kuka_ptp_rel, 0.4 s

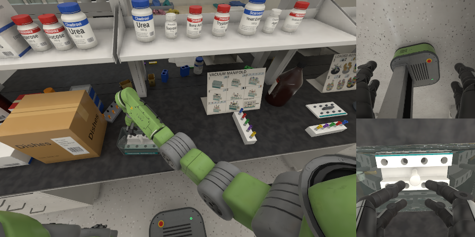R joints -36 39 27 37 136 127 88, 551 146 1038, 0 2 -100, 13 99 2, 32, tips 18 -24 146, 18 24 146, -18 24 146, -18 -24 147. L joints 84 3 -3 66 147 99 -128, 98 436 694, -7 -28 -96, 97 -26 0, 126, tips 18 74 147, 18 -74 147, -18 -74 147, -18 74 147. Torso joints 842. Base. Head -8 51. Camera 108 -8 1683, 62 -9 -78, -14 -99 0

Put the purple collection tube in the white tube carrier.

R: PTP_REL {A1 0.04, A2 -0.16, A3 5.72, A4 -2.41, A5 -3.56, A6 5.44, A7 -3.57}
R: GRIP(32.0)
L: PTP_REL {A1 -0.04, A2 0.25, A3 -0.47, A4 0.19, A5 0.01, A6 -0.03, A7 0.06}
